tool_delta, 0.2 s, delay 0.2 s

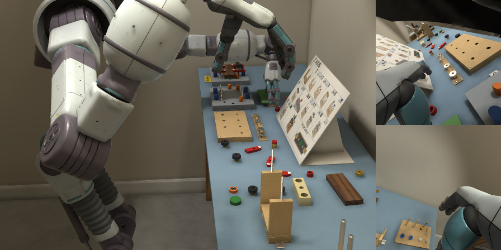R 120 344 1015, 1 100 1, 97 -1 -24, 119, tips 21 -14 152, 30 130 154, 6 130 155. L 326 856 2060, -2 99 -12, 3 12 99, 119, tips 22 45 130, 30 -160 130, 6 -160 132. Base. Camera 1696, -1 42 91, 100 3 0

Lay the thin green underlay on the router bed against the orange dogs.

R500500500t500500500i500500500m500500500 L511497471500500500500t500500500i500500500m500500500 B500500500
